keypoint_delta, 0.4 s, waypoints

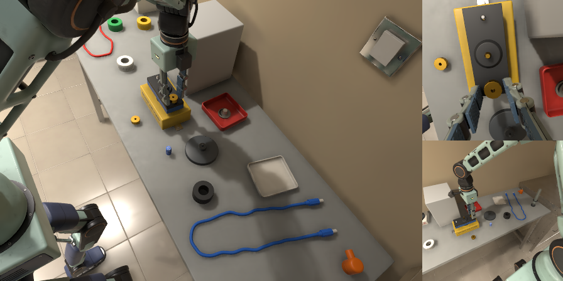R -32 561 531, 0 100 0, 77 0 64, 36. Base. Camera 675, 11 82 56, 99 -14 0

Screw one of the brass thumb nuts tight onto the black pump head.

R500501501545499480454499520 B500500500
